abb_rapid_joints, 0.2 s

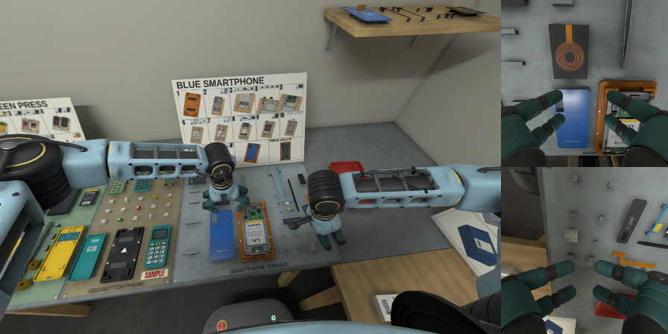R joints 80 62 -106 135 66 -91 68, 312 -245 62, -1 -26 -97, 99 15 -5, 22, tips 19 -19 109, 19 19 109, -19 18 109, -19 -18 109. L joints 90 18 -111 95 -92 68 -13, 433 24 49, 0 -1 -100, -1 -100 1, 54, tips 19 35 118, 19 -35 118, -19 -35 118, -19 35 118. Torso joints 687. Base. Head -8 50. Camera 130 -11 600, 64 -8 -77, -13 -99 0
T_ROB_R: MoveAbsJ [80.3,62.1,-106.4,135.4,65.7,-91.0,68.0], vmax, fine, tool0;
T_ROB_R: g_MoveTo 21.6;
T_ROB_R: Set_thumb [18.6,-18.7,109.1];
T_ROB_R: Set_index [18.6,19.1,108.7];
T_ROB_R: Set_middle [-18.6,18.3,108.7];
T_ROB_R: Set_ring [-18.6,-18.5,108.9];
T_ROB_L: MoveAbsJ [89.9,18.2,-111.2,94.8,-92.4,68.3,-13.2], vmax, fine, tool0;
T_ROB_L: g_MoveTo 53.8;
T_ROB_L: Set_thumb [18.6,35.1,118.1];
T_ROB_L: Set_index [18.6,-34.9,118.0];
T_ROB_L: Set_middle [-18.6,-34.9,118.0];
T_ROB_L: Set_ring [-18.6,35.1,118.0];
Set_torso [687.1];
Set_base [0.0,0.0,0.0];
Set_head [-7.5,50.0];

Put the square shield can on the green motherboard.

T_ROB_R: MoveAbsJ [77.4,48.8,-108.9,132.1,64.2,-101.4,80.3], vmax, fine, tool0;
T_ROB_R: g_MoveTo 21.7;
T_ROB_R: Set_thumb [18.6,-18.4,109.1];
T_ROB_R: Set_index [18.6,19.2,108.6];
T_ROB_R: Set_middle [-18.6,18.3,108.6];
T_ROB_R: Set_ring [-18.6,-18.5,108.8];
T_ROB_L: MoveAbsJ [91.4,26.6,-111.1,93.5,-90.4,69.2,-23.5], vmax, fine, tool0;
T_ROB_L: Set_thumb [18.6,35.2,118.2];
T_ROB_L: Set_index [18.6,-35.3,118.1];
T_ROB_L: Set_middle [-18.6,-35.2,118.2];
T_ROB_L: Set_ring [-18.6,35.4,118.1];
